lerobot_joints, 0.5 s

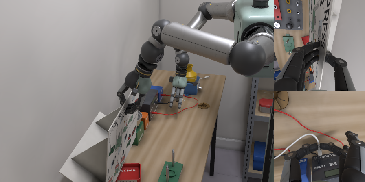R joints 70 63 -105 119 -54 -21 58, 389 -257 67, 7 15 -99, 16 97 16, 1, tips 0 -12 129, 23 78 145, 0 7 131, -23 78 145. L joints 138 73 -125 110 -74 4 -61, 550 419 399, 41 -5 -91, 90 -11 41, 0, tips 0 9 144, 23 -7 146, 0 -7 146, -23 -7 146. Torso joints 848. Base. Camera 336 1607 1056, 13 -89 -44, -99 -13 -4
{"right_j1.pos": 70.1, "right_j2.pos": 63.1, "right_j3.pos": -104.9, "right_j4.pos": 118.7, "right_j5.pos": -54.3, "right_j6.pos": -20.9, "right_j7.pos": 57.5, "right_grip.pos": 1, "right_thumb_x.pos": 0.0, "right_thumb_y.pos": -11.7, "right_thumb_z.pos": 128.7, "right_index_x.pos": 23.0, "right_index_y.pos": 78.2, "right_index_z.pos": 144.8, "right_middle_x.pos": 0.0, "right_middle_y.pos": 7.3, "right_middle_z.pos": 130.6, "right_ring_x.pos": -23.0, "right_ring_y.pos": 77.7, "right_ring_z.pos": 144.9, "left_j1.pos": 138.2, "left_j2.pos": 73.0, "left_j3.pos": -125.5, "left_j4.pos": 110.4, "left_j5.pos": -74.2, "left_j6.pos": 4.5, "left_j7.pos": -60.6, "left_grip.pos": 0, "left_thumb_x.pos": 0.0, "left_thumb_y.pos": 9.3, "left_thumb_z.pos": 144.2, "left_index_x.pos": 23.0, "left_index_y.pos": -6.7, "left_index_z.pos": 146.1, "left_middle_x.pos": 0.0, "left_middle_y.pos": -6.7, "left_middle_z.pos": 145.9, "left_ring_x.pos": -23.0, "left_ring_y.pos": -6.7, "left_ring_z.pos": 145.9, "t1.pos": 847.6, "forward.pos": 0.0, "left.pos": 0.0, "turn_left.pos": 0.0}

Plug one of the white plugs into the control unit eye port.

{"right_j1.pos": 67.1, "right_j2.pos": 61.0, "right_j3.pos": -105.3, "right_j4.pos": 116.0, "right_j5.pos": -50.5, "right_j6.pos": -21.3, "right_j7.pos": 55.7, "right_grip.pos": 0, "right_thumb_x.pos": 0.0, "right_thumb_y.pos": -6.2, "right_thumb_z.pos": 125.6, "right_index_x.pos": 23.0, "right_index_y.pos": 77.2, "right_index_z.pos": 145.3, "right_middle_x.pos": 0.0, "right_middle_y.pos": -2.8, "right_middle_z.pos": 125.5, "right_ring_x.pos": -23.0, "right_ring_y.pos": 77.2, "right_ring_z.pos": 145.4, "left_j1.pos": 138.4, "left_j2.pos": 73.3, "left_j3.pos": -125.4, "left_j4.pos": 110.7, "left_j5.pos": -74.2, "left_j6.pos": 4.3, "left_j7.pos": -60.6, "left_grip.pos": 0, "left_thumb_x.pos": 0.0, "left_thumb_y.pos": -15.4, "left_thumb_z.pos": 128.5, "left_index_x.pos": 23.0, "left_index_y.pos": 5.4, "left_index_z.pos": 140.3, "left_middle_x.pos": 0.0, "left_middle_y.pos": 5.1, "left_middle_z.pos": 140.6, "left_ring_x.pos": -23.0, "left_ring_y.pos": 5.3, "left_ring_z.pos": 140.3, "t1.pos": 847.7, "forward.pos": 0.0, "left.pos": 0.0, "turn_left.pos": 0.0}
